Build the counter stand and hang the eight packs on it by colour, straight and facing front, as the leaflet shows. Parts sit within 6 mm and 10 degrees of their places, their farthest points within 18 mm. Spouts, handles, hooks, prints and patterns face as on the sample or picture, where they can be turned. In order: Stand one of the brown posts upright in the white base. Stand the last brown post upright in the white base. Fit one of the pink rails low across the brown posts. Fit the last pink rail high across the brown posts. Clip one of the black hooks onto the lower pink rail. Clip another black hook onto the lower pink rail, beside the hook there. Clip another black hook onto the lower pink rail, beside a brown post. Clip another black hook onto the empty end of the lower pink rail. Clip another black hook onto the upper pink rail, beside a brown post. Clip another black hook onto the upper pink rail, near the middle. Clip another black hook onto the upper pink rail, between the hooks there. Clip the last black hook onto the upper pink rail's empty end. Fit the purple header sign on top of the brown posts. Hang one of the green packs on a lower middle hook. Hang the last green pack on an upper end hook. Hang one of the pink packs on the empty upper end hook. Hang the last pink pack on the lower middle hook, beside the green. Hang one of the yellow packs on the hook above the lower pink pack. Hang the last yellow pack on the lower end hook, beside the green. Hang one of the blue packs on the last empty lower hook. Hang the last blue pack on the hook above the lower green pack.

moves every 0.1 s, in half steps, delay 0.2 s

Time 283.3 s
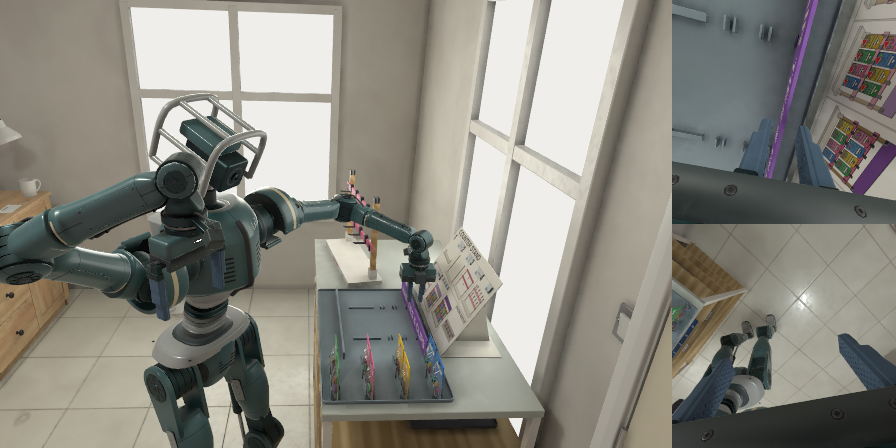C522 R442612424500600500448500415110e375592423 L571717596499600501600500505026e510649636

L500554500
L500550500
L500542500
L500530500
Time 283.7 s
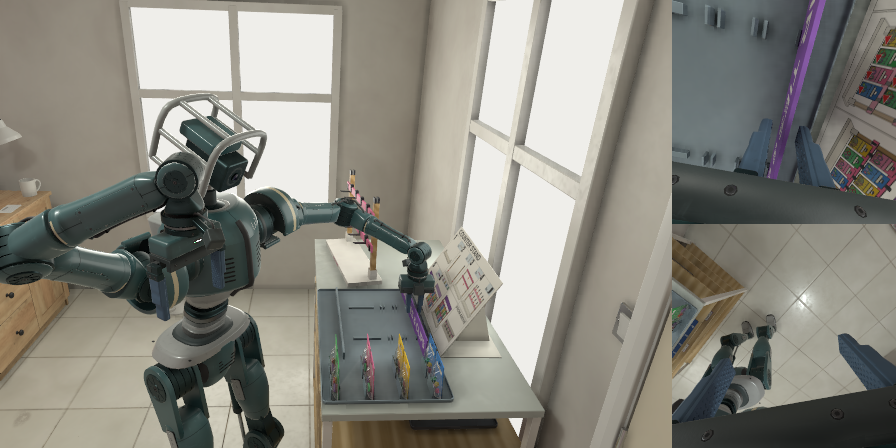C522 R442612424500600500448500415110e375592423 L571728596499600501600501504026e511654634

L500520500
L500510500
L500504500
hold
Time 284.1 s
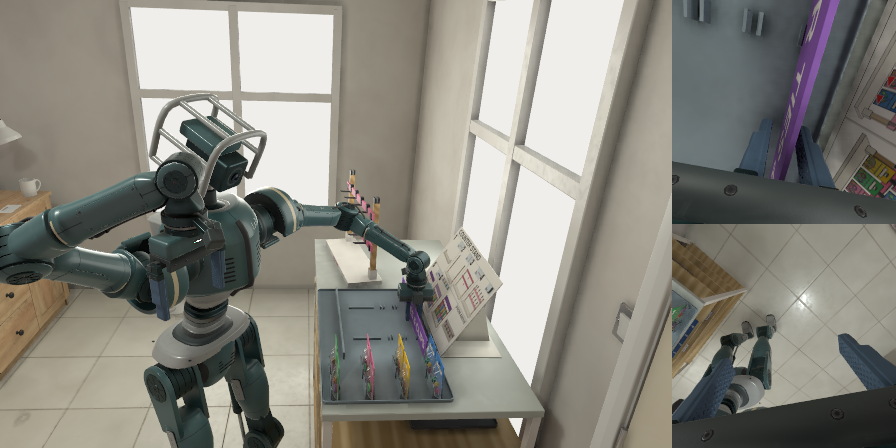C522 R442612424500600500448500415110e375592423 L571734596500600501600500505026e511656633

L500500500500500500474
hold
hold
hold
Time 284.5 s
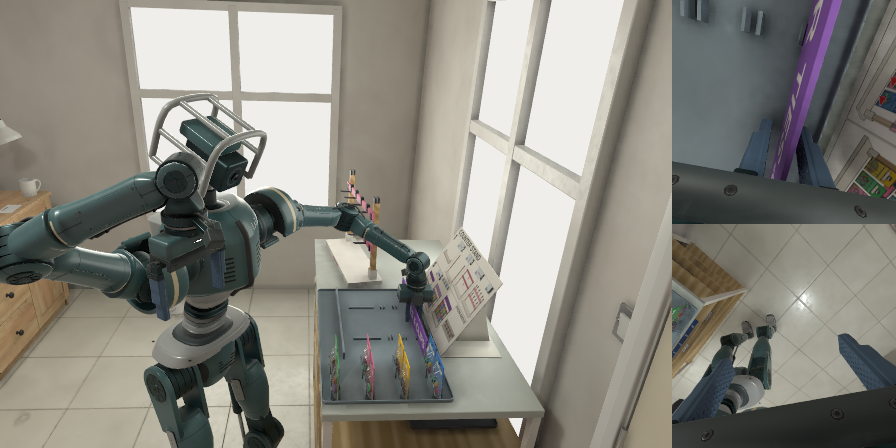C522 R442612424500600500448500415110e375592423 L571735596500600501600500505021e511656633

hold
hold
hold
hold
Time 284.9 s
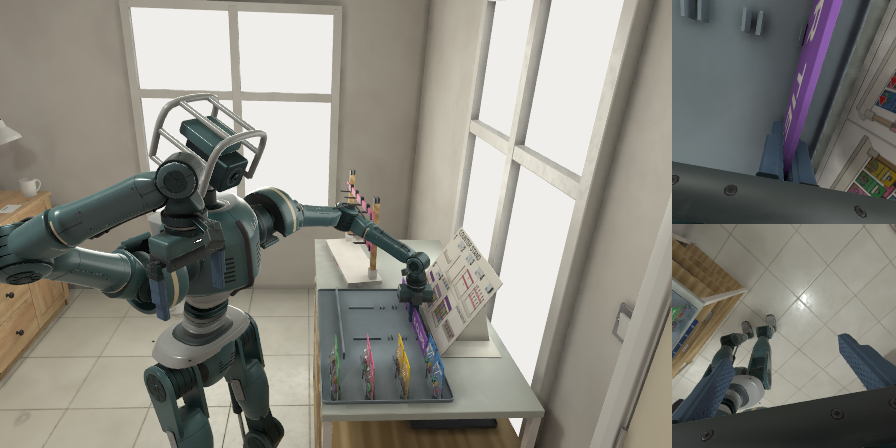C522 R442612424500600500448500415110e375592423 L571735596500600501600500505004e511656633

L500492500
L500480500
L498462499
L496444499
L487426498501498498500
L479412496
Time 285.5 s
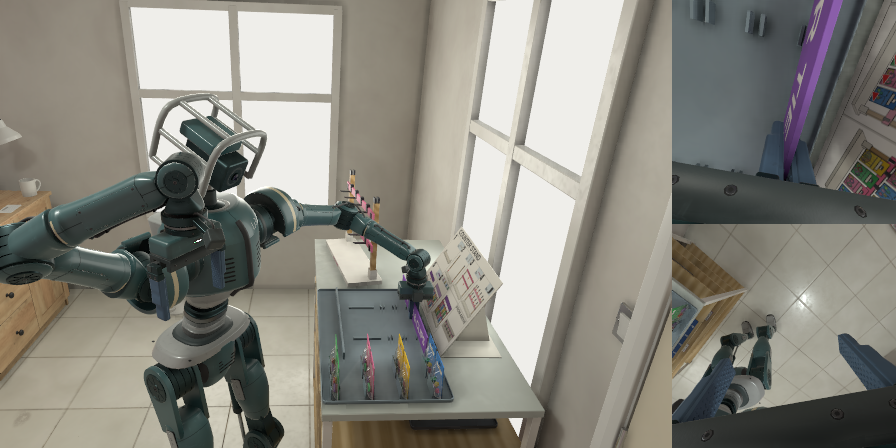C522 R442612424500600500448500415110e375592423 L571729596500600501600500505004e510652635

L473402494501498498500
L468398494
L464396493501498498500
L463396495499496497500
